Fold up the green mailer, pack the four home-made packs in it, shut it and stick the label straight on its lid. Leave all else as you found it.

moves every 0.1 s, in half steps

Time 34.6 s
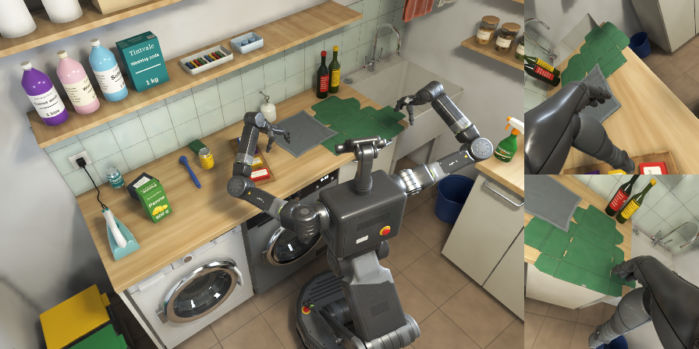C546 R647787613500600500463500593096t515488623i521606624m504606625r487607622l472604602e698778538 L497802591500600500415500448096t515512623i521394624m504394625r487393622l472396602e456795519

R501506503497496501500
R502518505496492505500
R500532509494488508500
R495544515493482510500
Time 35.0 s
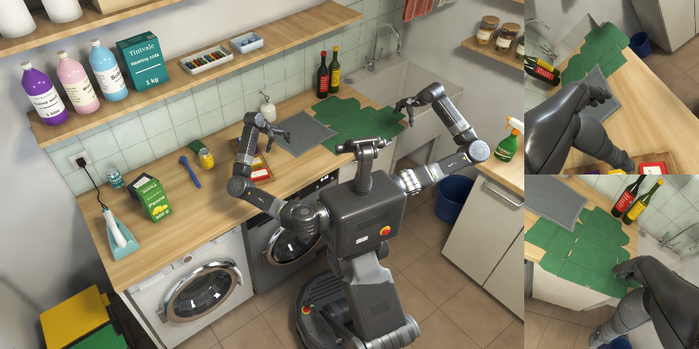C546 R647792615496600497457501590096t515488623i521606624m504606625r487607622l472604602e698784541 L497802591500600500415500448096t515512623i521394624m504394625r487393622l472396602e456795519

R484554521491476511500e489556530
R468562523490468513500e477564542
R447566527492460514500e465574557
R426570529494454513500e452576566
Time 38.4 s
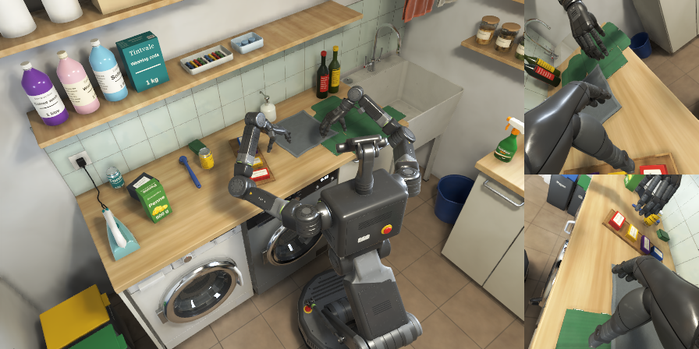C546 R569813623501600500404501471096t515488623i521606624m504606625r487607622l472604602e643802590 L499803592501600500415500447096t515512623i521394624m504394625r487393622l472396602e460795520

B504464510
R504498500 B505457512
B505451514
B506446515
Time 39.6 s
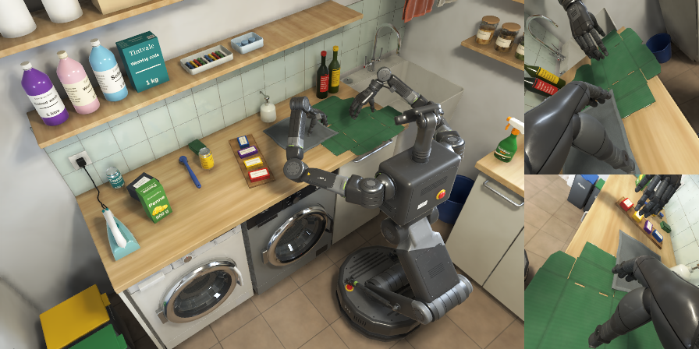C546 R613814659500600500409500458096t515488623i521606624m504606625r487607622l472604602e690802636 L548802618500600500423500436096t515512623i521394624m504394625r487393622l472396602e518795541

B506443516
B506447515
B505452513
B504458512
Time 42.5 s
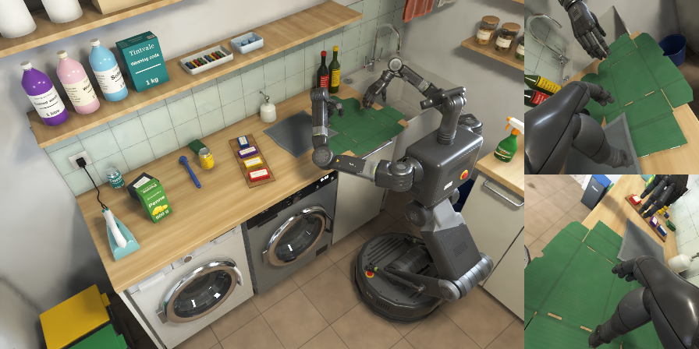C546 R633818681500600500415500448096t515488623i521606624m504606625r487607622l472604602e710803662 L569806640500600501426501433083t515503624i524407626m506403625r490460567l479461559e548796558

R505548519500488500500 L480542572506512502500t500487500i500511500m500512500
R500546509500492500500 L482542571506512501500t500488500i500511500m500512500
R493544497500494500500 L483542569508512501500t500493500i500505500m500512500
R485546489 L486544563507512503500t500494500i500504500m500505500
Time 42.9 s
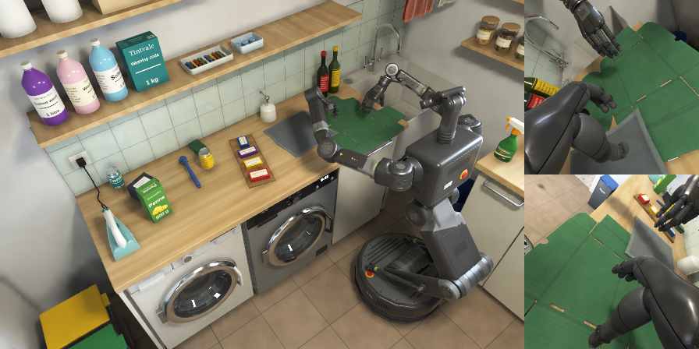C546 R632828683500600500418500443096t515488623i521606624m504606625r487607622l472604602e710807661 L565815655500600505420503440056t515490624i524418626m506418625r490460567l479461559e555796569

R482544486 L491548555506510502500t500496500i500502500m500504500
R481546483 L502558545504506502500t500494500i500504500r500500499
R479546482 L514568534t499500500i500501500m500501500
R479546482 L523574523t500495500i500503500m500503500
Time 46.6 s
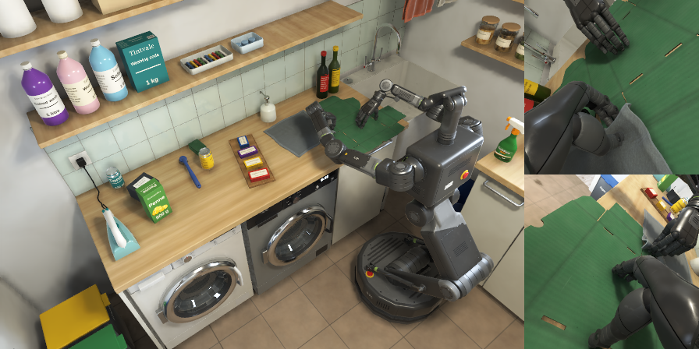C546 R626847679497600500418497443096t515488622i521606624m504607625r487607622l472604602e708818658 L567844666498600509418503443012t515473624i524446626m506447626r490460566l479461559e565806577

L465478489508502506500i500506500m500506500
Rm498500502 L460482487510502507500i500507499m500505500
L454486486514500508500t501493499i499503499m500502498
L452496486514500508500t502484496i498506497m500506496r500500498l500499498
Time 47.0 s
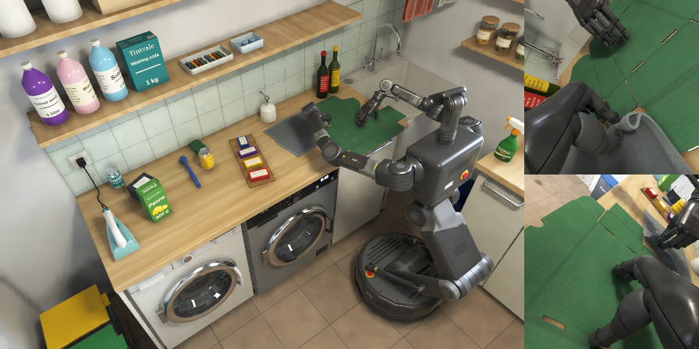C546 R626846679497600500418497443096t516490623i521606624m504607626r487607622l472604602e708818658 L559842664492598517417503444004t514471624i523453625m506452625r490460566l479461559e561806573

Rt501503501 L455504487512500507500t502477493i497508496m499509494r500500497l500500497
L467506490508500506500t503477492i498508496r500500497l501500497
L483504495505500504500t503477493m499510495r500500497l501500498
Rt500503501 Lr500500497l501499498
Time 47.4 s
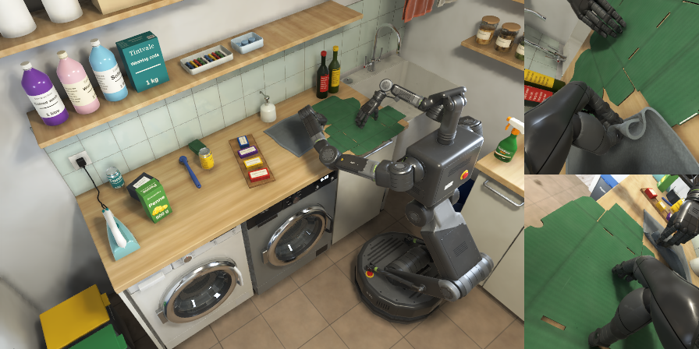C546 R626846678497600499418497443096t516489623i521606624m504606626r487607622l472604602e708818658 L553843663489597522417503444000t515470624i524454624m504455624r490460562l479461556e558808569

Lt502476492i497508496r500500497l500500498
Rm498501500 Lt502476492r500500497l500500498
Ll500500498
Lr500499497l500499498
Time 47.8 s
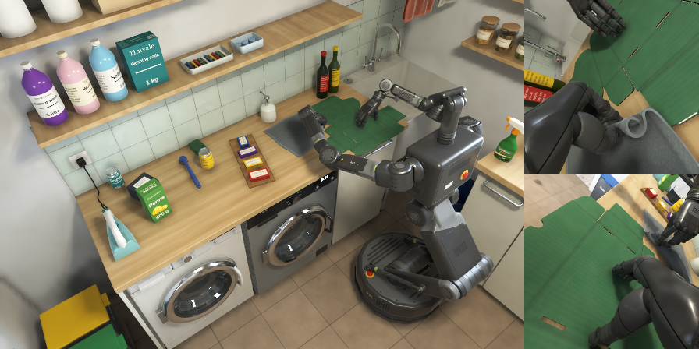C546 R626846678497600500418498443096t516490623i521606624m504606625r487607622l472604602e708818658 L553843663489597522417503444000t515468624i524452625m503455624r490460558l479460553e558808569

Rt500503500
Ll500499499
Lr499499499l500499499
Rt500503501m498501501 L500500500
Lr500499499
Lr500498499
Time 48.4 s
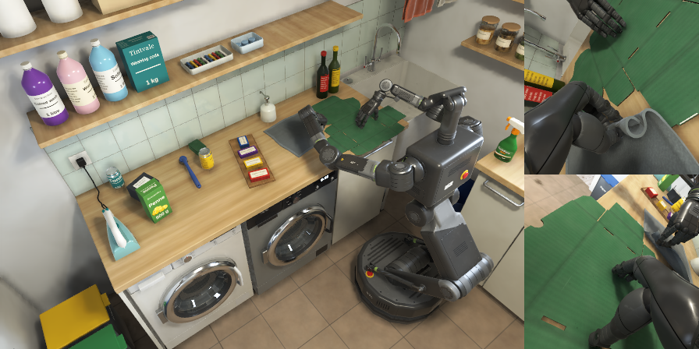C546 R626846678497600500418498443096t516489623i521606624m504606625r487607622l472604602e708818658 L553843663489597522417503444000t515468624i524452625m503455624r490458556l478459551e558808570

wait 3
Rt499503500
hold
L498498499
Rt499503501 L487494494
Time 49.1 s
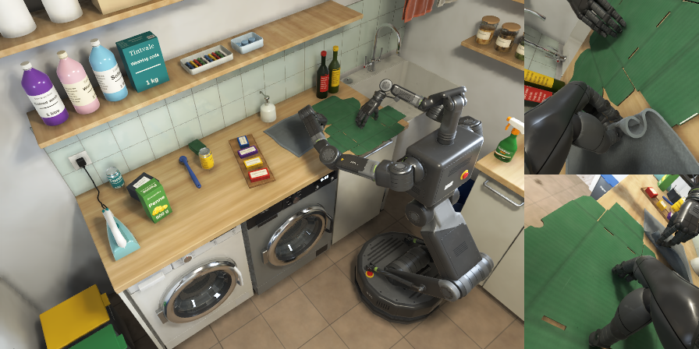C546 R626846678498600500418498443096t515490622i521606624m504607625r487607622l472604602e708818658 L553843663489597522417503444000t515468624i524452625m503455624r490457556l478459551e558808570

L472490488
L463490484
L463496484
L467502486
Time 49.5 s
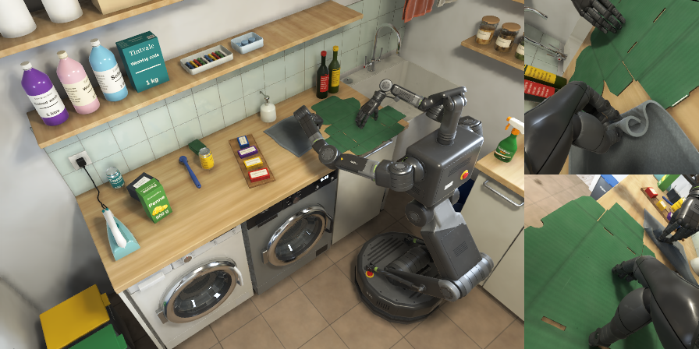C546 R626846678497600500418498443096t515490623i521606624m504606625r487607622l472604602e708818658 L547841660489597522417503444000t515468624i524452625m503455624r490457556l478459551e557806569

L470508485
L479506489
hold
hold
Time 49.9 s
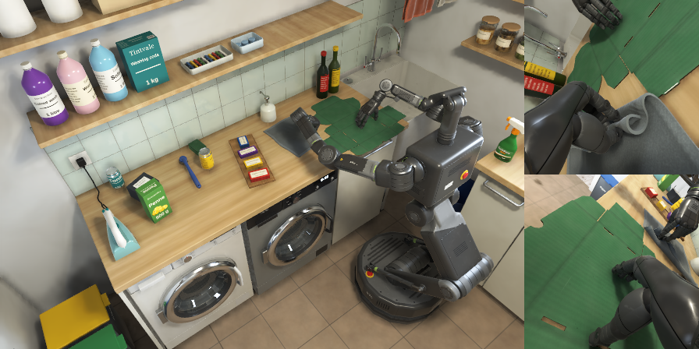C546 R626846678497600500418498443096t515490623i521606624m504606625r487607622l472604602e708818658 L543843659489597522417503444000t515468624i524452625m503455624r490457556l478459551e557806568

Rm499502501
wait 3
Lt501483495i498505498m502504497r500500501l500500501
Lt500499499i501487502m503488501r500503503
Lt500514500i501476501m503470502r500503506l501502504
Lt499519500i501473500m502471501r500501505l501502507
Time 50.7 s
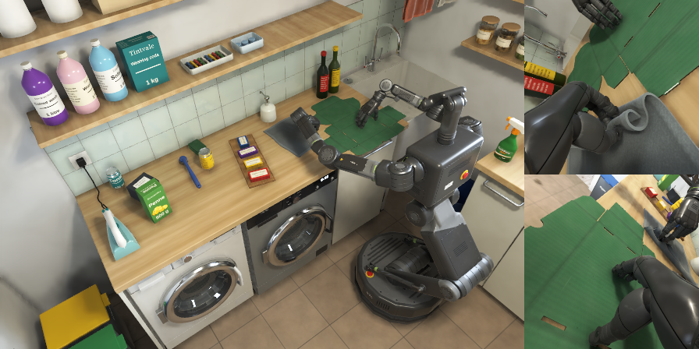C546 R626846678497600500418498443096t515490623i521606624m504606625r487607622l472604602e708818658 L543843659489597522417503444013t516469624i525440627m505442625r490460559l478459553e557806568

Li499482499m501478500r500500504
Li498491499m500492499
Lt500502500r500500502l500500502
Lr500500502
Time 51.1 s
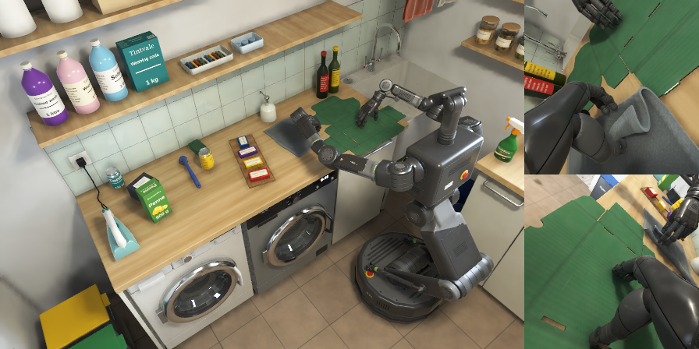C546 R626846678497600500418498443096t515490623i521606624m504606625r487607622l472604602e708818658 L543843659489597522417503444048t515485624i524422626m506421625r490460563l479461559e557806568

Lr500500502
Lr500500502
L501480498
L501454498500498500500
L513440495503494499500
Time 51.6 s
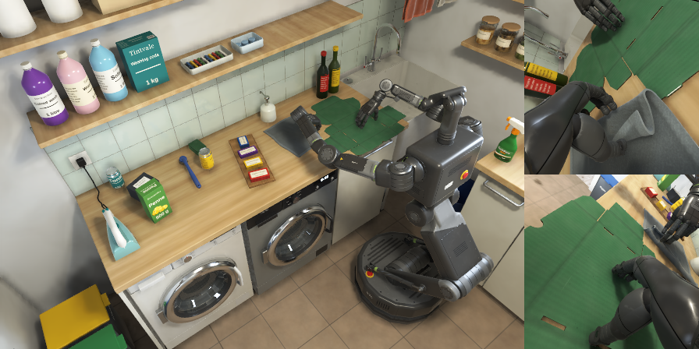C546 R626846678497600500418498443096t515490623i521606624m504606625r487607622l472604602e708818658 L543839659489597522417503444048t515485624i523421625m506421625r490460566l479461560e556804568

L528446490503486497500e474502465
Rt499502500m498501501e499498502 L548466484505478493500e467524444
L569480477508470492500
L584490473508464491500
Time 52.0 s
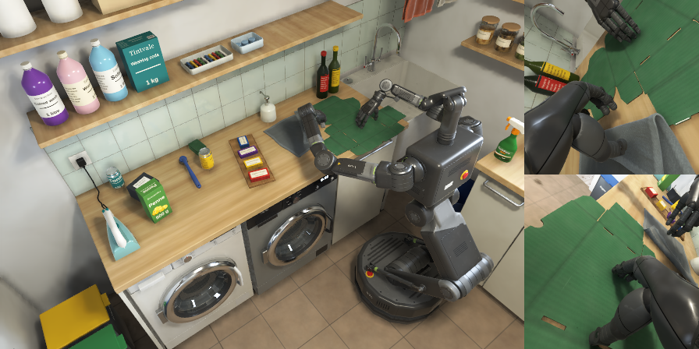C546 R626846678498600500418498443096t515490623i521606624m504607625r487607622l472604602e709817658 L552831656488596524426508433048t515485624i523421625m506421625r490460566l479461560e550808559

L588492473510462491500
L591492472511460490500
L593494473511460490500
Rt500503501 L590494474509462489500
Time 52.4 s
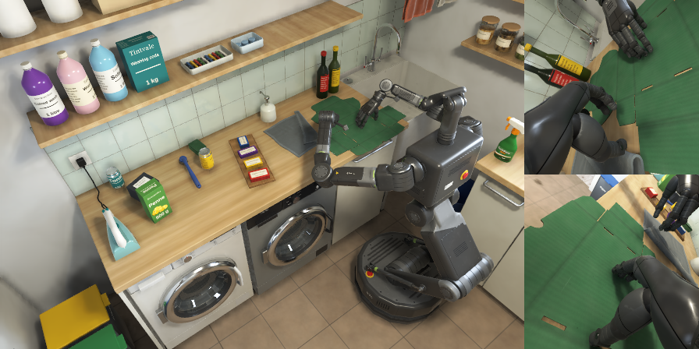C546 R626846678497600500418498443096t515490623i521606624m504606625r487607622l472604602e709817658 L570830650487595527448517416048t515485624i523421625m506421625r490460566l479461560e547814548

L590492474509462489500
L590492474508462491500
L588494473508462491500
Rt500502500 L563494481508472492500
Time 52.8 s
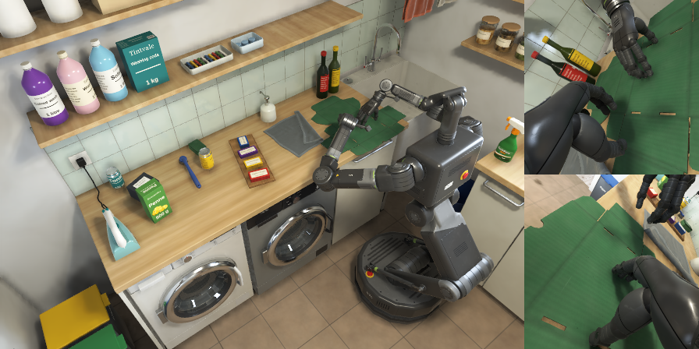C546 R626846678497600500418498443096t515490623i521606624m504606625r487607622l472604602e709817658 L588828645485594530473525407048t515485624i523421625m506421625r490460566l479461560e549819548

L527496492504486495500
L504498500
Rm499501501
hold
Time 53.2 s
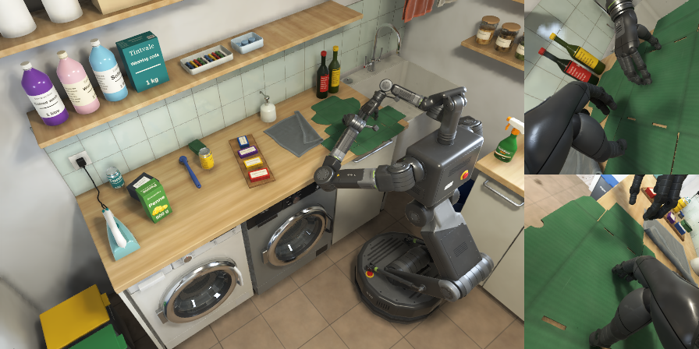C546 R626846678497600500418498443096t515490623i521606624m504606625r487607622l472604602e709817658 L592828644485594531479527406048t515485624i523421625m506421625r490460566l479461560e550820549

L498500499
hold
hold
Rm499501501 L496500498
hold
Rt501502501
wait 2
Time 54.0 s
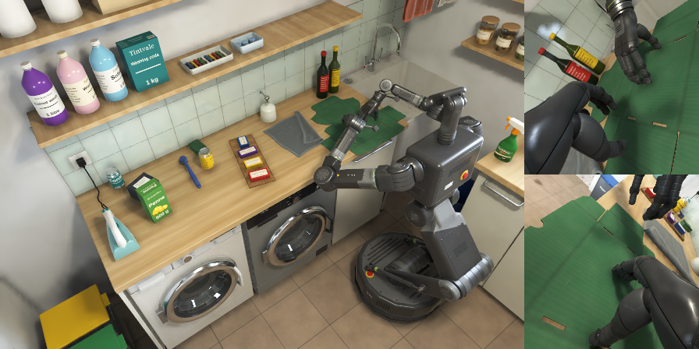C546 R626846678497600500418498443096t515490623i521606624m504606625r487607622l472604602e709817658 L592828644485594531479527406048t515485624i523421625m506421625r490460566l479461560e550820549

hold
Rt501503501 Lt500502501i500497501m500504499
Rt501502500 Lt500510502i497488502m499519489
Rm500502500 Lt500519501i495480500m499528474
Lt500523498i493479497m500527460
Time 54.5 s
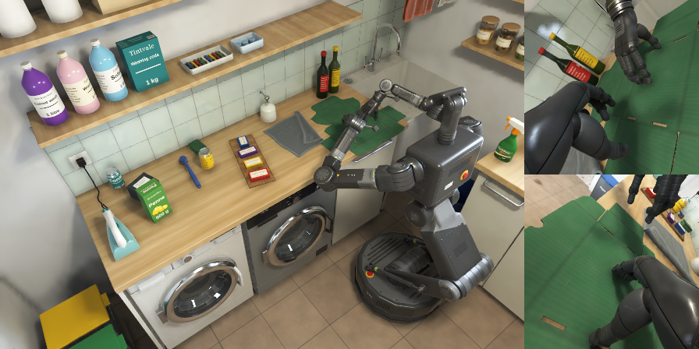C546 R626846678497600500418498443096t515490623i521606624m504606625r487607622l472604602e709817658 L592828644485594531479527406056t515495626i521408627m505441612r490460566l479461560e550820549

Rt501503501 Lt500517497m501515466
L500500500i497493498m501506478
Rm499501501 Lm501501491
Rt500503501 Lm500500495
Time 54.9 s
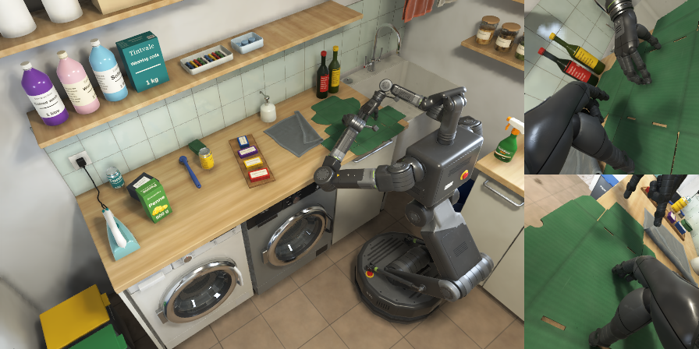C546 R626846678498600500418498443096t516490623i521606624m504607625r487607622l472604602e709817658 L592828644485594531479527406072t515512623i516394624m506456576r490460566l479461560e550820549

Lm500500498
hold
Rt500502500 L505500498501494498500t500496501i499504501
L524508489504482495500t500491502i499509502
Rm499502502 L544514480507468494500t500489501i499512501
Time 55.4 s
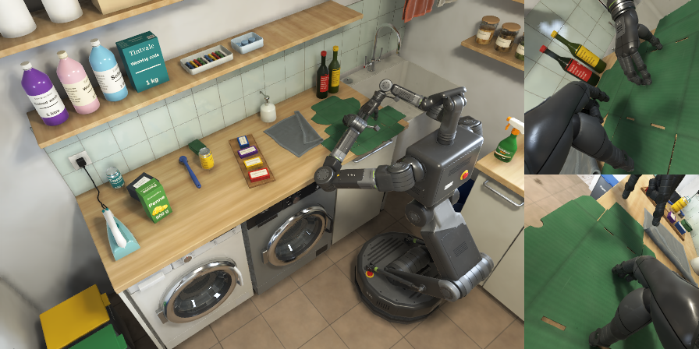C546 R626846678498600500418498443096t515490623i521606624m504606625r487607622l472604602e709817658 L593829643485594531484529405065t515508624i515399625m506456574r490460566l479461560e551822550

L554516476509462493500t500488500i500514497
L555514478510460491500t500490495i500511492
L555516478508462491500t500490490i501511485
L552514477508462491500t501488484i501507489
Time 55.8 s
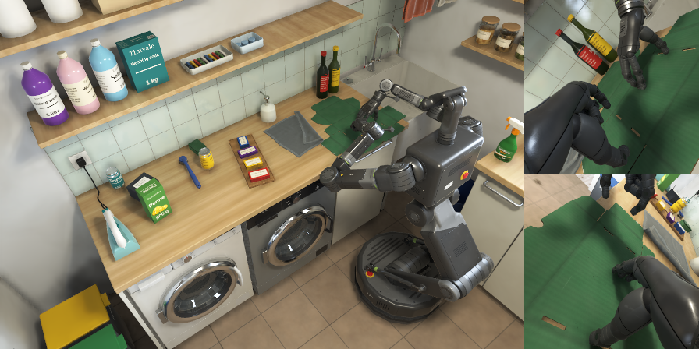C546 R626846678497600500418497443096t515491623i521606624m504607626r487607622l472604602e709817658 L605832639482593533511535407041t515493620i515417617m506456574r490460566l479461560e559830557

Rm499501500 L554514476510460491500t501487496i501507500m500500499r500500499l500500499
L554516476510460491500t499500497i500501497m500501500r500501500l501500500
L553518479508462492500t500499497i500502498m500501500r500501500e565524546
L548526479508464492500t500490494i501510495m500500498r500500498l500500498
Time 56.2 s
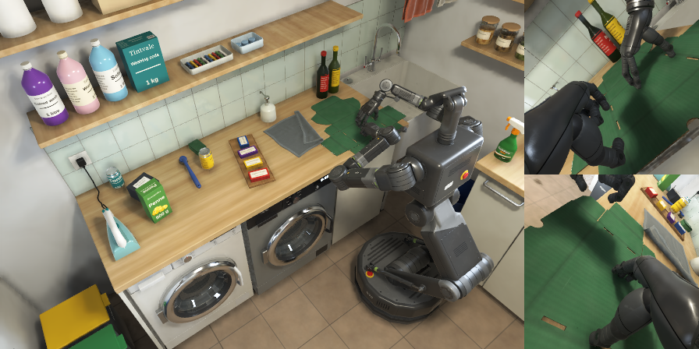C546 R626846678497600500418498443096t515490623i521606624m504607625r487607622l472604602e709817658 L615835634479592534538539416030t515485612i516422611m506457574r490460566l479461559e572837565

L540540483507470494500t500501497i500499497m500499500r500499500l500501500e564542513
L528550486504480495500t500499501i500501499m500499500r500499500l500501500e559558491
L512534492501490498500t500505498i499494499m500500501r500500501l500500501e539542486
Li500497499m500500501
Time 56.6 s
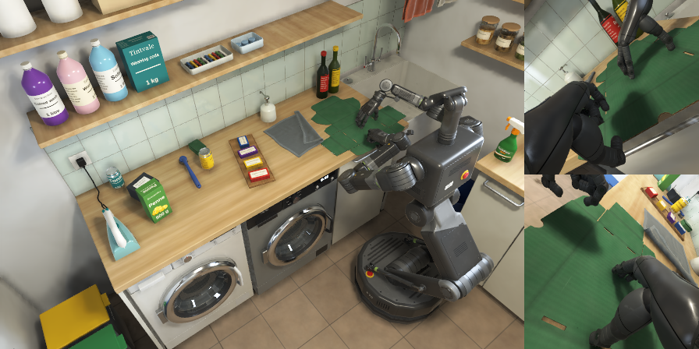C546 R626846678497600500418498443096t515490623i521606624m504607625r487607622l472604602e709817658 L622843631477591533552541425027t515482610i516424609m506456574r490460565l479461559e583845566

L497500501
Rt501502501 L498500499500500500500t500501499
L498500499
hold
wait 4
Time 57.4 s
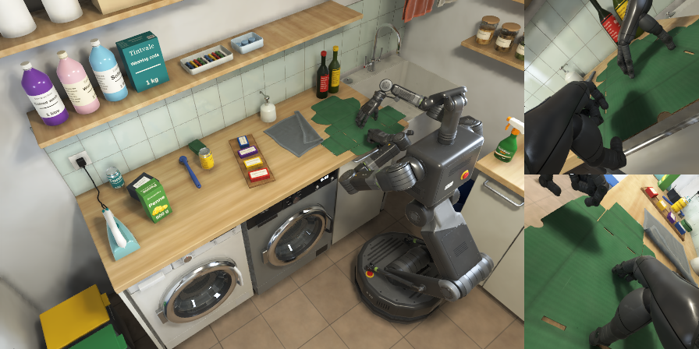C546 R626846678497600500418498443096t515491623i521606624m504607625r487607622l472604602e709817658 L622843631476591533552541425030t516484607i516422607m506456574r490460566l479461559e583846566

Rt501501500
hold
hold
Rt501502500
hold
Rt501501500
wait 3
Rt502502501
hold
hold
L498504499
R499520497 L497524501
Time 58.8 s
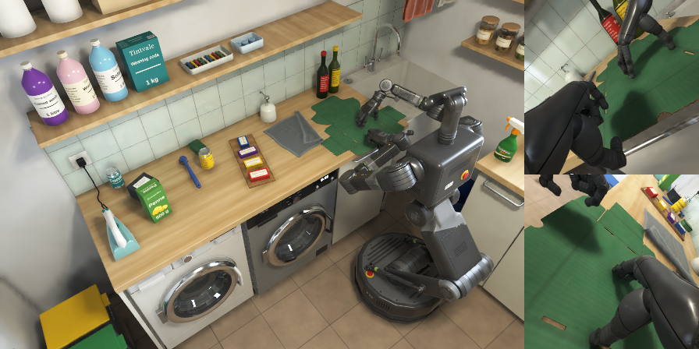C546 R626846678498600500418498443096t515491623i521606624m504607625r487607622l472604602e709817658 L622843631476591533552541425030t516484607i516422607m506456574r490460566l479461559e583846565

L496546505
R499522497m499500501 L490548509
L487534516
L485512520
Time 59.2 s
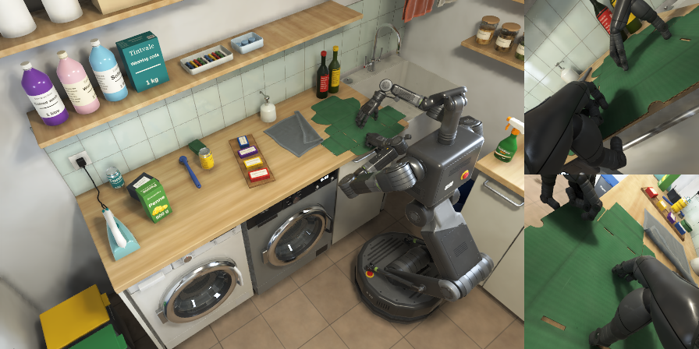C546 R626846678497600500418498443096t516490623i521606624m504606625r487607622l472604602e708817658 L621851633476591533552541425030t516484607i516422607m506456574r490460566l479461559e582848561

L482494521499500497500
Rm499501501 L487474516497500497500e493482517
L489460510495500496500e496478524
L487448514493500495500e499474532
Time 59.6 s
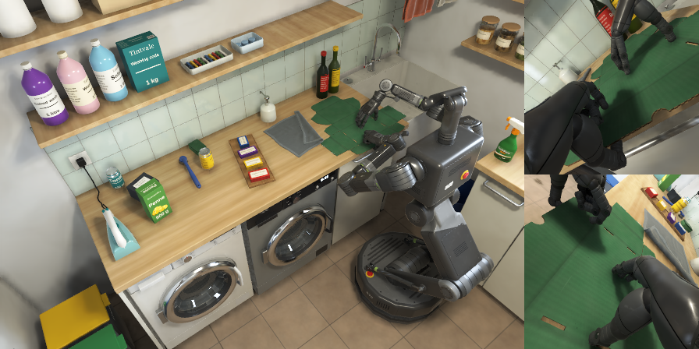C546 R626846678497600500418498443096t516490623i521606624m504606625r487607622l472604602e708817658 L619849636478592532552539424031t516485607i516422607m506456574r490460566l479461559e581846564

L482444523490500493500
L476444535489500491500
Rt501502500 L468452545487500490500
Rm501501501 L462464553482500486500t501498499
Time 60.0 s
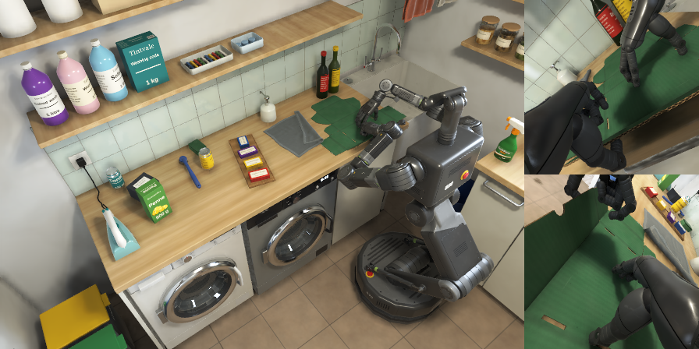C546 R625846678497600500418498443096t516491623i521606624m503607625r487607622l472604602e708817658 L614838642483595524554530421032t515486608i516422607m506456574r490460566l479461559e581840570

Rt501501500 L457478558479500484500e492454534
L456496562477500483500e477442529
L457510560480500485500t501498499e468438523
L458524556487498490500e466446514
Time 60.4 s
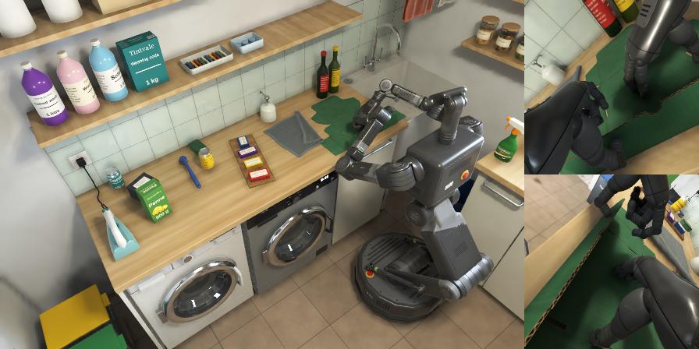C546 R626846679497600500418498443096t516491623i521606624m503607625r487607622l472604602e708817658 L607837653493599510556512418031t516485607i516422607m506456574r490460566l479461559e578830576

Rm501500501 L464530548e476466505
L474524530e487486501
Rt500501500 Lt500498499
L491510505
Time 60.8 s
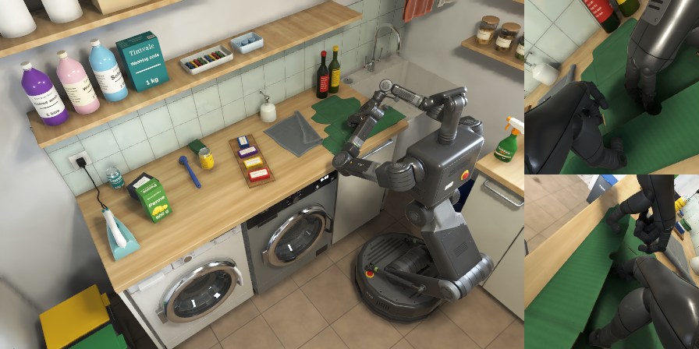C546 R625846679497600500417498444096t516491623i521606624m502607625r487607622l472604602e708817658 L603840659495600507557509418031t516485607i516422607m506456574r490460566l479461559e575825577

Rm503499502 L496506500
L511492479506500502500e483488493
Rm504499502 L527478453510500507500e469472491
L532476431515500511500e459464484
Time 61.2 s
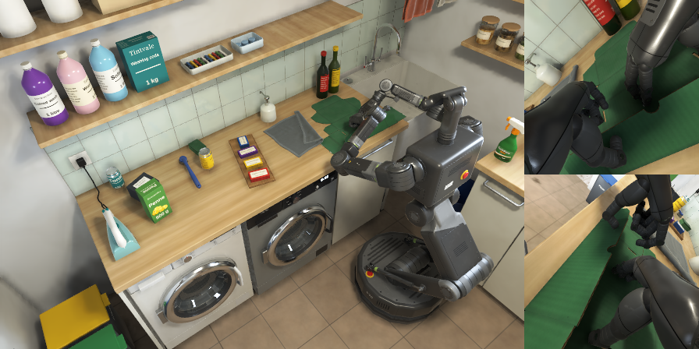C546 R625846679497600500417498444096t517491622i521606624m504607626r487607622l472604602e709817658 L606838655493599511556513418029t516483606i516422607m506456574r490460566l479461559e572823576

Rm503498501 L527486422517502512500t500501500e455468478
R502522494 L510494428517508512500e454482465
L496500439514518508500e453498451
Rt499501501 L488500453509526504500t500501500e451502442
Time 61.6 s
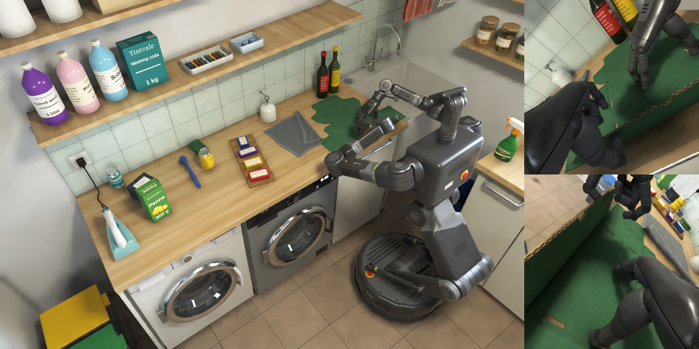C546 R625846679497600500417498444096t517491622i521606624m504607625r487607622l472604602e708817658 L608836642487596523550526418029t516483607i516422607m506456574r490460566l479461559e563819569

L484500467506534502500e449502436
Rt498502500m503498501 L481496474506538502500e454506430
Rm503498501 L480496476506538502500e458506427
L482494477504538502500
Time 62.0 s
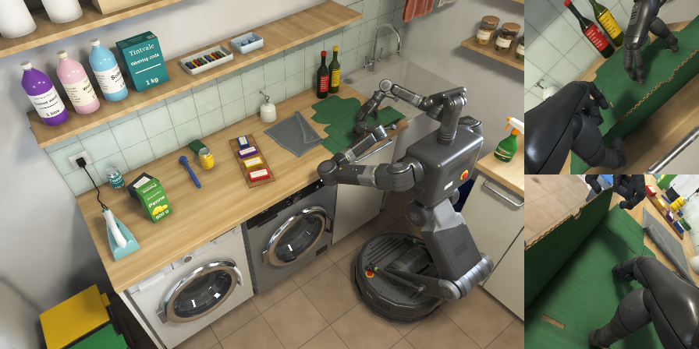C546 R625846679497600500417498444096t517490622i521606624m504607625r487607622l472604602e709817658 L605836636491595529528531409030t516484607i516422607m506456574r490460566l479461559e553820556

Rt497502501 L482494477504538500500
Rm503497501 L481494479504538500500
Rt497502500 L481496479504536500500
Rt497502500 L489496486504522502500
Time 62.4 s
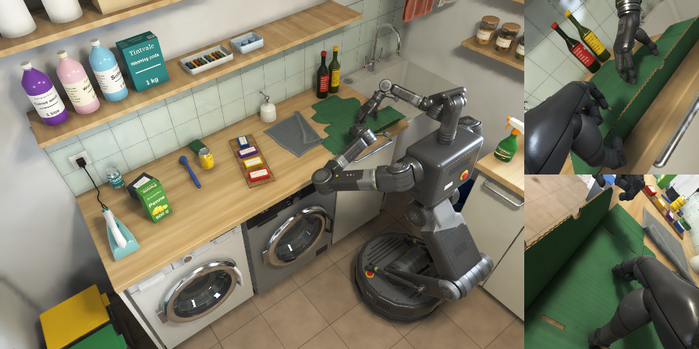C546 R625846679497600500417498444096t516490623i521606624m504607625r487607622l472604602e709817658 L602835632499594533503533406030t516484607i516422607m506456574r490460566l479461559e546817541

L496498494502510501500
hold
Rt497503501
hold
Rt496503500
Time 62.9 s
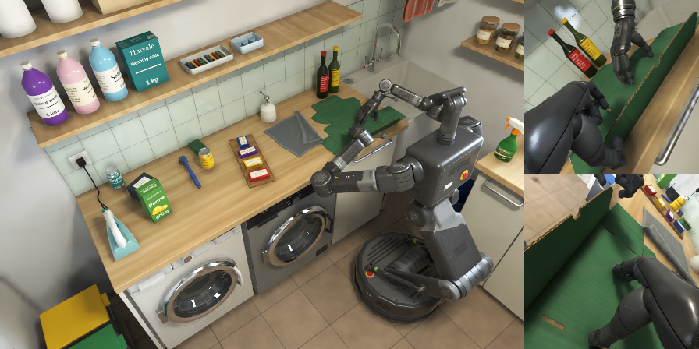C546 R625846679498600500417498444096t516490622i521606624m504607625r487607622l472604602e709817658 L601835631500594534499534406030t516484607i516422607m506456574r490460566l479461559e545817539

hold
Rm503497502 L502498501
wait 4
Rm503496502
hold
Rt496502500
hold
Rm503495502
hold
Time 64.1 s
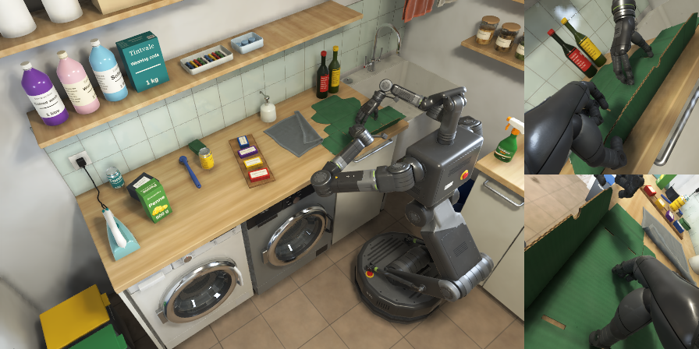C546 R625846679497600500417498444096t516490622i521606624m504607625r487607622l472604602e709817658 L601834631500594534499534406030t516484607i516422607m506456574r490460566l479461559e545817539

L495508502
L484528506500504500500
L473540512500512500500
L466526522500524500500
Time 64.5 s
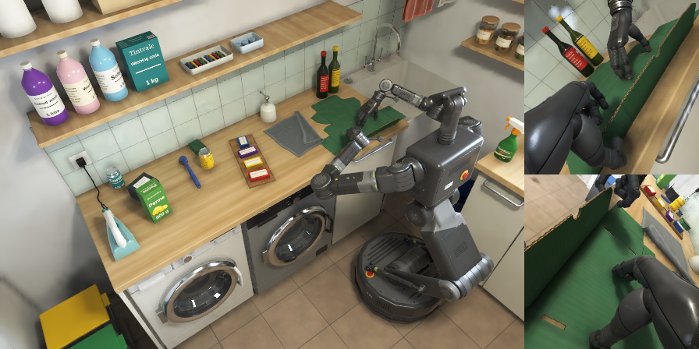C546 R625846679497600500417498444096t515490622i521606624m504607625r487607622l472604602e709817658 L598840633502594534494534406030t516484607i516422607m506456574r490460566l479461559e545818536

L469504530500534500500
L481490533501538498500e487456501
L494488530501540498500t499501500
L500486526500540500500
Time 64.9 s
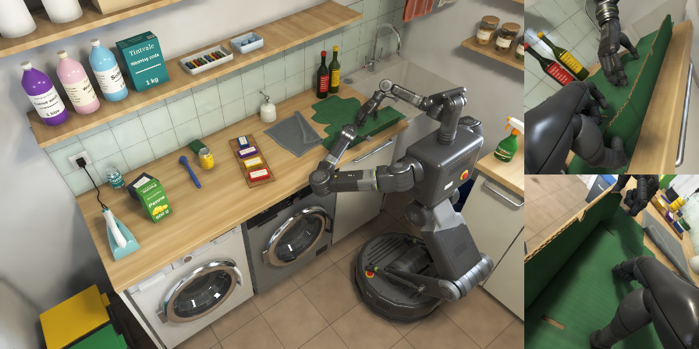C546 R625846679497600500417498444096t515490622i521606624m504606625r487607622l472604602e709817658 L595839639511594532470534411031t516485607i516422607m506456574r490460566l479461559e542811535

L504486526500540500500
L508486527500538500500t499500500
L512488527500538500500
L516490524500540500500
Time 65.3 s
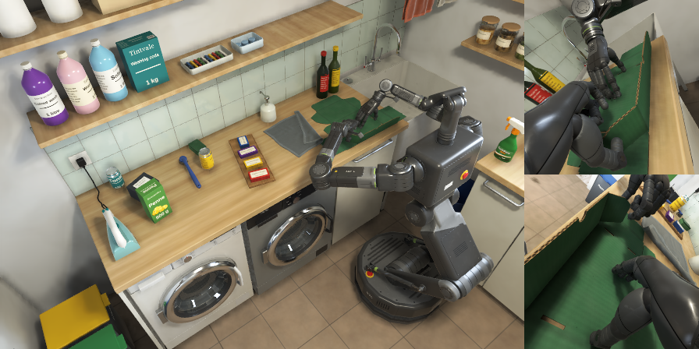C546 R625846679497600500417498444096t515490622i521606624m504606625r487607622l472604602e709817658 L597837644519594528447534422031t516485607i516422607m506456574r490460566l479461559e543807541

L520490524500542500500
Rt498502501 L523492523500540500500
L530494522501538498500
L541496526501534498500
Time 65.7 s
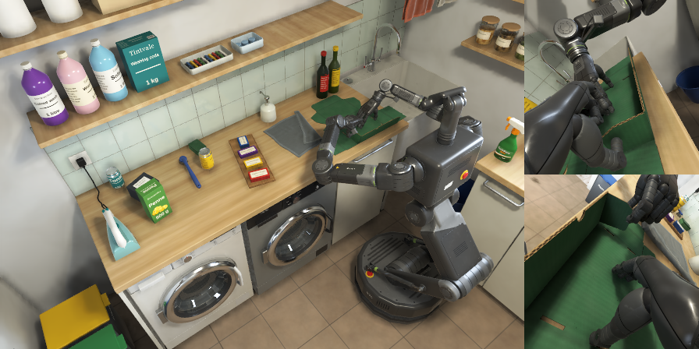C546 R625846679497600500417498444096t515490623i521606624m504606625r487607622l472604602e709817658 L602835649526594522429534439031t516485607i516422607m506456574r490460566l479461559e547810551

Rm502496501 L555498528502526501500e531500559
L568504523502514501500t500499499e527496549
Rt498502500 L577510509500506500500
L578518490
